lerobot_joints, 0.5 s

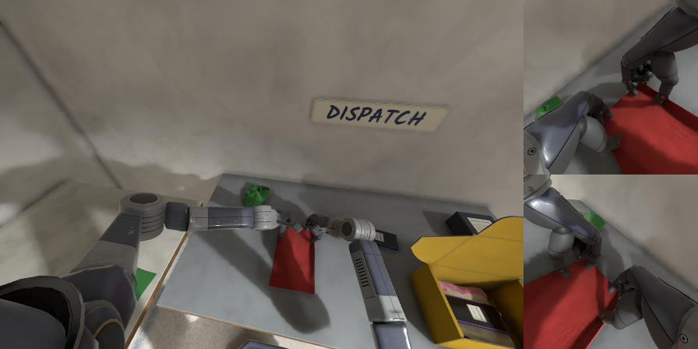R joints 24 20 -34 82 29 -63 -8, 531 -102 16, -7 22 -97, 94 33 1, 22, tips 16 21 124, 15 72 125, 7 44 74, -10 40 66, -22 39 60. L joints 23 65 -108 79 35 -41 71, 531 -7 16, -5 -18 -98, -96 27 0, 21, tips 15 -22 124, 15 -72 125, 6 -44 74, -10 -41 66, -22 -39 59. Torso joints 617. Base. Head 10 42. Camera 115 15 685, 73 13 -67, 17 -98 0
{"right_j1.pos": 23.8, "right_j2.pos": 19.7, "right_j3.pos": -34.0, "right_j4.pos": 82.2, "right_j5.pos": 29.1, "right_j6.pos": -63.4, "right_j7.pos": -7.9, "right_grip.pos": 22, "right_thumb_x.pos": 15.6, "right_thumb_y.pos": 21.4, "right_thumb_z.pos": 124.2, "right_index_x.pos": 15.1, "right_index_y.pos": 72.0, "right_index_z.pos": 125.4, "right_middle_x.pos": 6.7, "right_middle_y.pos": 43.8, "right_middle_z.pos": 74.0, "right_ring_x.pos": -9.8, "right_ring_y.pos": 40.2, "right_ring_z.pos": 65.8, "right_little_x.pos": -21.6, "right_little_y.pos": 39.4, "right_little_z.pos": 59.6, "left_j1.pos": 23.2, "left_j2.pos": 65.0, "left_j3.pos": -107.7, "left_j4.pos": 78.5, "left_j5.pos": 35.3, "left_j6.pos": -40.8, "left_j7.pos": 70.8, "left_grip.pos": 22, "left_thumb_x.pos": 15.1, "left_thumb_y.pos": -21.9, "left_thumb_z.pos": 123.9, "left_index_x.pos": 14.9, "left_index_y.pos": -71.9, "left_index_z.pos": 124.8, "left_middle_x.pos": 6.3, "left_middle_y.pos": -43.6, "left_middle_z.pos": 73.8, "left_ring_x.pos": -10.0, "left_ring_y.pos": -40.5, "left_ring_z.pos": 65.7, "left_little_x.pos": -21.6, "left_little_y.pos": -38.9, "left_little_z.pos": 59.4, "t1.pos": 617.3, "forward.pos": 0.0, "left.pos": 0.0, "turn_left.pos": 0.0, "pan.pos": 10.0, "tilt.pos": 42.1}

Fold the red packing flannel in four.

{"right_j1.pos": 23.8, "right_j2.pos": 19.8, "right_j3.pos": -34.0, "right_j4.pos": 81.9, "right_j5.pos": 29.1, "right_j6.pos": -63.4, "right_j7.pos": -8.0, "right_grip.pos": 12, "right_thumb_x.pos": 14.9, "right_thumb_y.pos": 28.7, "right_thumb_z.pos": 124.3, "right_index_x.pos": 15.1, "right_index_y.pos": 64.0, "right_index_z.pos": 125.6, "right_middle_x.pos": 6.6, "right_middle_y.pos": 43.3, "right_middle_z.pos": 74.1, "right_ring_x.pos": -9.8, "right_ring_y.pos": 40.1, "right_ring_z.pos": 65.8, "right_little_x.pos": -21.4, "right_little_y.pos": 39.4, "right_little_z.pos": 59.7, "left_j1.pos": 23.2, "left_j2.pos": 64.7, "left_j3.pos": -107.8, "left_j4.pos": 78.3, "left_j5.pos": 34.9, "left_j6.pos": -40.7, "left_j7.pos": 70.9, "left_grip.pos": 3, "left_thumb_x.pos": 15.6, "left_thumb_y.pos": -34.0, "left_thumb_z.pos": 122.3, "left_index_x.pos": 16.4, "left_index_y.pos": -60.6, "left_index_z.pos": 123.0, "left_middle_x.pos": 6.3, "left_middle_y.pos": -43.5, "left_middle_z.pos": 68.0, "left_ring_x.pos": -9.9, "left_ring_y.pos": -40.5, "left_ring_z.pos": 61.0, "left_little_x.pos": -20.0, "left_little_y.pos": -39.9, "left_little_z.pos": 54.2, "t1.pos": 616.9, "forward.pos": 0.1, "left.pos": 0.2, "turn_left.pos": 0.0, "pan.pos": 10.0, "tilt.pos": 42.1}
